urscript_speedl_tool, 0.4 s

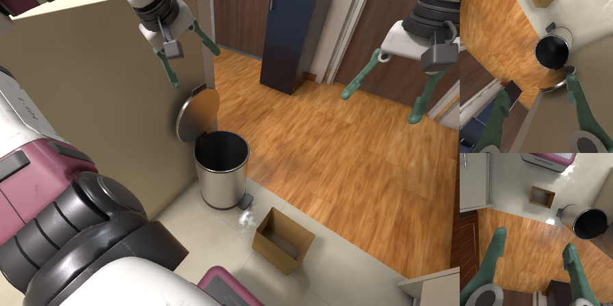R 277 216 311, 0 100 0, -78 0 63, 100. L -80 206 439, 29 88 37, -79 44 -43, 100. Camera 609, 0 75 66, 100 0 0

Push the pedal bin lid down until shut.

speedl(in_tool([0.000, 0.000, 0.000, 0.00, 0.00, 0.00]), a=5) # right
rq_move(0) # right
speedl(in_tool([-0.150, -0.037, 0.137, 0.43, -0.14, -1.54]), a=5) # left
rq_move(0) # left
